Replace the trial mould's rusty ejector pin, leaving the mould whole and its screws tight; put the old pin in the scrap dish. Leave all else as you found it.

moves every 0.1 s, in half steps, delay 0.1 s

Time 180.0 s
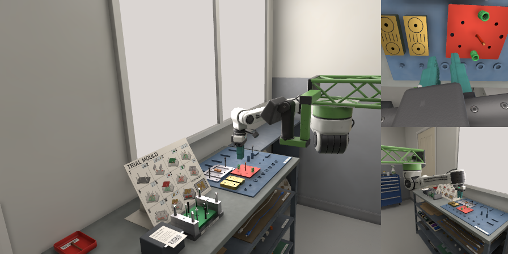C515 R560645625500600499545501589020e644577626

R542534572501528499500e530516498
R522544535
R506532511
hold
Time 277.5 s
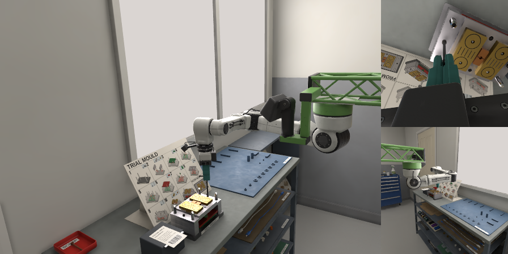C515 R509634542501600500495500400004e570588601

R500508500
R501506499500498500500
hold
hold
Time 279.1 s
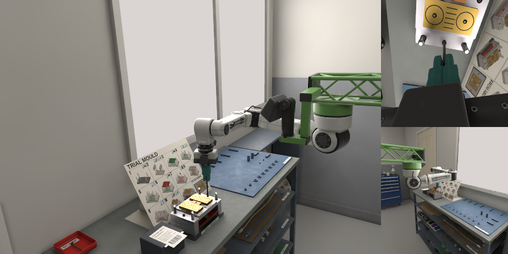C515 R509636543500600499407500536004e571584602

R500502500499614499500e503484500
R500502500500614500500
R500502500500616500500e501486499
R501502499500614500500
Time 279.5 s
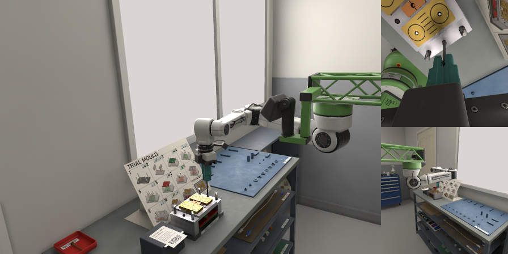C515 R509636543500600500464500593004e572581602

R500502500499614501500e501484499
R500502500500614500500
R500502500500614500500e501478496
R500502500500614500500
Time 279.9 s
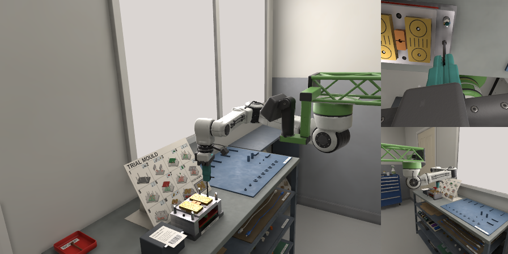C515 R509636543500600500545500589004e572578602

R500502500500614500500
R500502500500614500500e500480494
R500502500500614500500
R500502500500608500500
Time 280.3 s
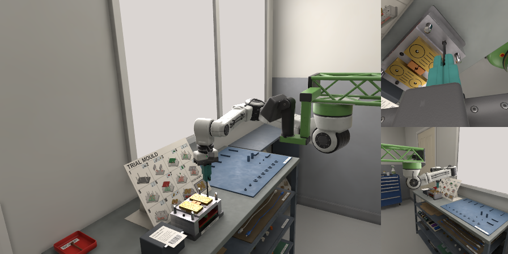C515 R509636542500600500596500527004e572574601

R500502500500568500500
R501502499500526500500
hold
hold
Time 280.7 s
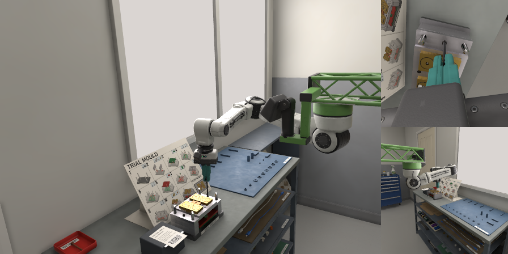C515 R509636542500600500597500476004e572572600

R500494500
R500488500500490500500e500488497
R500486500500450500500e500496500
R500490500500406500500e499508501
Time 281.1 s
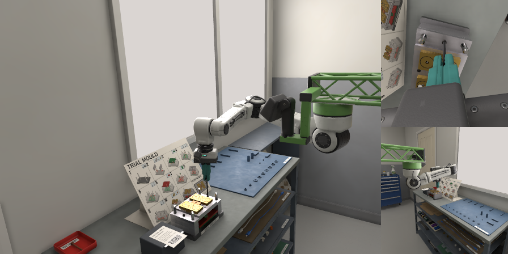C515 R509634542500600500598500483004e572571600

R500496500500384500500e499520504
R500496500500380500500
R501498501500380500500
R501500501500380500500e499520504
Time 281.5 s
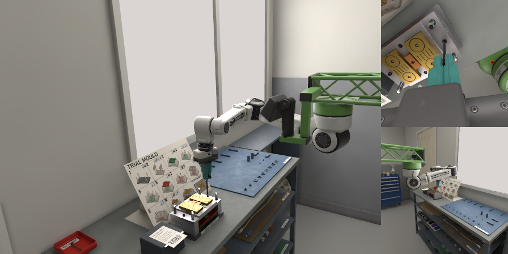C515 R509633542500600500579500561004e572574601

R500500500501378501500
R500498500501378501500
R500500500500380500500e500516503
R500500500501380499500
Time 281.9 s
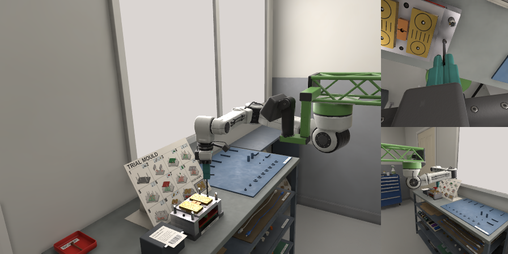C515 R509633543499600500503500600004e572579602

R500500500500378500500
R500500500500378500500e499518501
R500498500500380500500
R501498499500380500500e494514497
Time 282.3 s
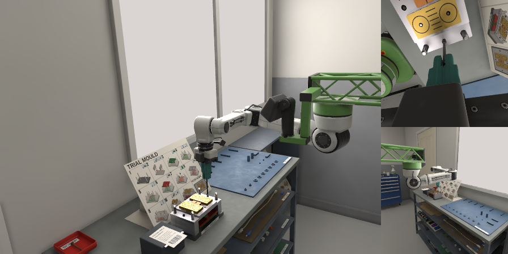C515 R509634543500600499425501566004e572583602

R500500500500378500500
R500500500501378501500e499508499
R500502500501380501500
R500498500500380500500e497508497
